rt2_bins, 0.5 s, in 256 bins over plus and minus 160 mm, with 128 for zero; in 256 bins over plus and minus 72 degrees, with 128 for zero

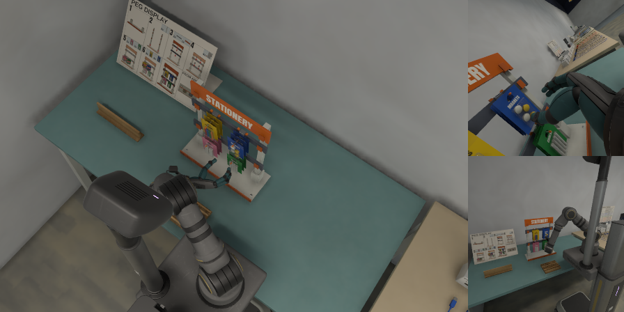R 356 223 1009, 100 0 -1, 0 -100 1, 45, tips 12 11 105, 20 68 105, 6 68 105. Base. Camera -176 -153 2453, 37 23 -90, 59 -80 4

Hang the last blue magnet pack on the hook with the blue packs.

0 117 128 130 128 128 128 113 129 128 128 128 128 128 128 128 128 128 128 128
